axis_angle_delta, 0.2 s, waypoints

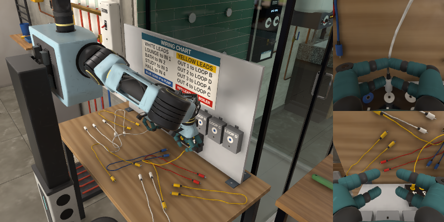R 355 -340 203, 4 0 -100, 0 100 0, 24, tips 19 -20 109, 19 20 109, -19 20 109, -19 -21 109. L 449 39 60, 2 0 -100, 3 100 0, 0, tips 19 5 108, 19 -6 108, -19 -11 107, -19 12 107. Base. Camera -283 -987 884, 55 68 -49, 78 -63 1

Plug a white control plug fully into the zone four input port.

right position: 0.0 0.0 0.0; rotation: -0.98 -0.17 0.13 0.1; gripper: 2.4; thumb: 0.0 0.0 0.0; index: 0.0 0.1 0.0; middle: 0.0 0.0 0.0; ring: 0.0 0.0 0.0
left position: 0.1 0.0 0.0; rotation: 0.28 -0.91 0.29 0.1; thumb: 0.0 -1.2 -1.2; index: 0.0 1.7 -1.7; middle: 0.0 1.8 -1.6; ring: 0.0 -1.7 -1.5
base: 0.0 0.0 0.0
